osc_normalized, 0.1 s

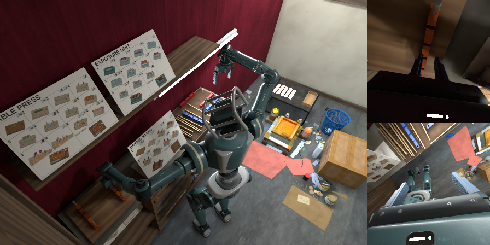R 372 -238 498, 0 0 -100, 0 -100 0, 110. L 287 647 98, 1 1 -100, 31 -95 0, 28. Base. Camera -525 632 1430, 57 -36 -74, -54 -84 -1

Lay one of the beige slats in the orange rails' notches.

[0.000, 0.000, 0.000, 0.000, 0.000, 0.000, -1.00, -0.008, -0.122, 0.104, -0.004, 0.004, 0.001, 0.57, 0.000, 0.000, 0.000]
